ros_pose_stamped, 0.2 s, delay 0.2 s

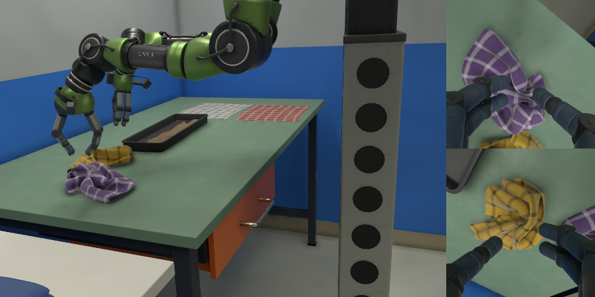R 593 -80 940, 21 8 -97, -66 74 -8, 40, tips 0 -29 145, 12 28 147, -12 28 147. L 548 191 927, 4 0 -100, 92 38 4, 26, tips 0 22 145, 12 -21 146, -12 -21 147. Base. Camera -69 1060 1204, 27 -92 -28, -96 -27 -5
right_pose: {position: {x: 0.5930, y: -0.0804, z: 0.9398}, orientation: {x: -0.358, y: 0.927, z: 0.001, w: 0.116}}
right_gripper: {position: 0.0396}
right_thumb: {thumb_x: 0.0000, thumb_y: -0.0288, thumb_z: 0.1454}
right_index: {index_x: 0.0115, index_y: 0.0280, index_z: 0.1465}
right_middle: {middle_x: -0.0115, middle_y: 0.0277, middle_z: 0.1465}
left_pose: {position: {x: 0.5478, y: 0.1910, z: 0.9272}, orientation: {x: 0.557, y: 0.830, z: 0.010, w: 0.017}}
left_gripper: {position: 0.0256}
left_thumb: {thumb_x: 0.0000, thumb_y: 0.0219, thumb_z: 0.1453}
left_index: {index_x: 0.0115, index_y: -0.0208, index_z: 0.1464}
left_middle: {middle_x: -0.0115, middle_y: -0.0208, middle_z: 0.1466}
base: {forward: 0.0000, left: 0.0000, turn_left: 0.000}

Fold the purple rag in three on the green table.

right_pose: {position: {x: 0.5861, y: -0.0203, z: 0.9358}, orientation: {x: -0.226, y: 0.961, z: 0.031, w: 0.155}}
right_gripper: {position: 0.0394}
right_thumb: {thumb_x: 0.0000, thumb_y: -0.0287, thumb_z: 0.1454}
right_index: {index_x: 0.0115, index_y: 0.0281, index_z: 0.1465}
right_middle: {middle_x: -0.0115, middle_y: 0.0278, middle_z: 0.1465}
left_pose: {position: {x: 0.5251, y: 0.1935, z: 0.9167}, orientation: {x: 0.578, y: 0.816, z: 0.001, w: 0.003}}
left_gripper: {position: 0.0257}
left_thumb: {thumb_x: 0.0000, thumb_y: 0.0220, thumb_z: 0.1452}
left_index: {index_x: 0.0115, index_y: -0.0209, index_z: 0.1463}
left_middle: {middle_x: -0.0115, middle_y: -0.0206, middle_z: 0.1465}
base: {forward: 0.0000, left: 0.0002, turn_left: 0.000}
